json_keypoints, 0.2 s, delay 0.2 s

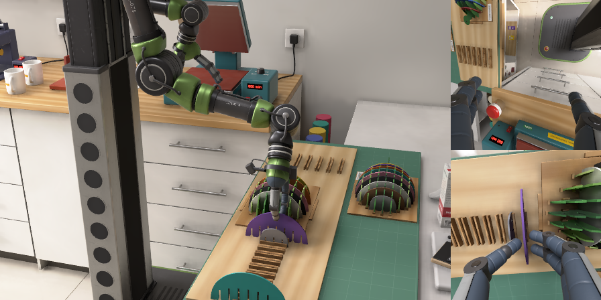R 489 -263 91, 0 0 -100, -1 100 0, 12, tips 0 -15 145, 12 14 146, -12 14 146. L 110 222 260, 31 0 -95, -95 0 -31, 126, tips 0 75 145, 12 -74 147, -12 -74 147. Base. Camera 768 -1591 859, -27 87 -40, 96 29 -2
{"right": {"points": [489.1, -263.5, 211.0, 488.9, -279.4, 91.0, 488.6, -247.4, 91.0], "thumb": [0.0, -15.2, 145.2], "index": [11.5, 14.0, 146.4], "middle": [-11.5, 14.0, 146.4]}, "left": {"points": [73.1, 221.8, 374.1, 40.5, 221.8, 237.4, 179.5, 221.8, 282.4], "thumb": [0.0, 75.2, 145.4], "index": [11.5, -74.1, 146.5], "middle": [-11.5, -74.1, 146.5]}, "base": [0.0, 0.0, 0.000]}

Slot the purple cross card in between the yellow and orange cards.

{"right": {"points": [488.1, -264.5, 210.7, 488.0, -276.7, 90.7, 487.8, -252.2, 90.7], "thumb": [0.0, -11.2, 145.2], "index": [11.5, 9.0, 146.4], "middle": [-11.5, 10.0, 146.4]}, "left": {"points": [72.9, 221.8, 374.1, 40.4, 221.7, 237.4, 179.4, 221.7, 282.4]}}
